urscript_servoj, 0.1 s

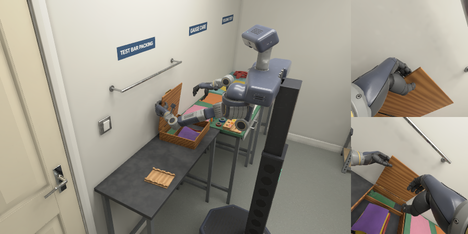R joints 2 11 1 136 5 -87 -4, 451 -195 1147, 39 2 -92, 92 5 39, 44, tips 15 18 124, 21 76 125, 4 79 125, -12 79 122, -28 81 109. L joints -55 61 105 65 48 -58 -38, 654 -57 1105, 38 -92 4, -92 -38 -13, 16, tips 15 -31 125, 21 -62 126, 4 -62 126, -12 -62 121, -27 -64 109. Torso joints 707. Base. Camera -185 1228 1831, 44 -76 -48, -86 -50 1
servoj([0.0313, 0.2004, 0.0226, 2.3753, 0.0944, -1.5270, -0.0638]) # right
rq_move(138) # right
set_thumb([0.015, 0.018, 0.124]) # right
set_index([0.021, 0.076, 0.125]) # right
set_middle([0.004, 0.079, 0.125]) # right
set_ring([-0.012, 0.079, 0.122]) # right
set_little([-0.028, 0.081, 0.109]) # right
servoj([-0.9572, 1.0608, 1.8349, 1.1410, 0.8348, -1.0050, -0.6718]) # left
rq_move(211) # left
set_thumb([0.015, -0.031, 0.125]) # left
set_index([0.021, -0.062, 0.126]) # left
set_middle([0.004, -0.062, 0.126]) # left
set_ring([-0.012, -0.062, 0.121]) # left
set_little([-0.027, -0.064, 0.109]) # left
set_torso([0.707])
set_base([0.000, 0.000, 0.0000])

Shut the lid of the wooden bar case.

servoj([0.0303, 0.2147, 0.0214, 2.3679, 0.0926, -1.5423, -0.0625]) # right
rq_move(130) # right
set_thumb([0.015, 0.015, 0.124]) # right
set_index([0.021, 0.078, 0.125]) # right
set_middle([0.003, 0.079, 0.125]) # right
servoj([-0.9764, 1.0160, 1.8463, 1.1453, 0.9221, -1.0838, -0.7480]) # left
rq_move(213) # left
set_thumb([0.015, -0.031, 0.124]) # left
set_base([0.000, 0.000, 0.0002])
